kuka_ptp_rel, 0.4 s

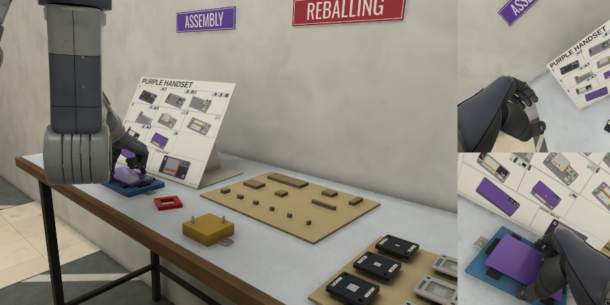R joints 14 -3 -53 96 -31 -67 68, 404 -15 27, 5 18 -98, 94 -34 -1, 59, tips 15 -2 124, 16 100 126, 7 44 74, -10 41 66, -22 40 58. L joints 33 62 -22 99 42 -115 2, 516 256 395, -1 0 -100, -96 27 1, 38, tips 15 -21 125, 21 -74 125, 4 -73 125, -13 -73 121, -28 -76 109. Torso joints 670. Base. Camera -350 -633 335, 89 38 -25, 40 -92 1

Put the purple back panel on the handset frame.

R: PTP_REL {A1 0.00, A2 0.10, A3 -0.01, A4 -0.11, A5 0.09, A6 0.01, A7 0.03}
R: GRIP(44.7)
R: SET_thumb({thumb_x 0.0, thumb_y 8.0, thumb_z 0.8})
R: SET_index({index_x -0.9, index_y -7.9, index_z 2.3})
R: SET_middle({middle_x 0.0, middle_y 0.0, middle_z -4.1})
R: SET_ring({ring_x 0.1, ring_y -0.1, ring_z -2.3})
R: SET_little({little_x 0.8, little_y 0.0, little_z -3.2})
L: PTP_REL {A1 -0.02, A2 -0.02, A3 -0.05, A4 -0.11, A5 -0.05, A6 0.10, A7 -0.04}
L: GRIP(38.3)
